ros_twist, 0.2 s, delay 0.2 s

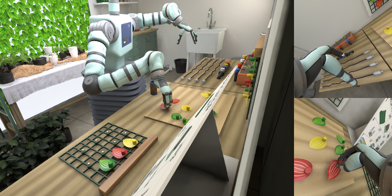R 402 -444 39, 0 0 -100, 51 -86 0, 5, tips 13 30 104, 20 48 106, 5 47 105. L 468 -3 224, 0 0 -100, -100 0 0, 81, tips 13 10 103, 18 -89 104, 3 -90 105. Camera 500 -1109 412, -24 86 -45, 97 23 -7

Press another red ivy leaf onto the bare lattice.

right_twist: {linear: {x: -0.077, y: -0.148, z: 0.123}, angular: {x: 0.00, y: 0.00, z: 0.28}}
right_gripper: {position: 0.000}
right_thumb: {thumb_x: 0.000, thumb_y: 0.000, thumb_z: 0.000}
right_index: {index_x: 0.000, index_y: 0.000, index_z: 0.000}
right_middle: {middle_x: 0.000, middle_y: 0.000, middle_z: 0.000}
left_twist: {linear: {x: 0.000, y: 0.000, z: 0.000}, angular: {x: 0.00, y: 0.00, z: 0.00}}
left_gripper: {position: 0.081}
left_thumb: {thumb_x: 0.000, thumb_y: 0.000, thumb_z: 0.000}
left_index: {index_x: 0.000, index_y: 0.000, index_z: 0.000}
left_middle: {middle_x: 0.000, middle_y: 0.000, middle_z: 0.000}
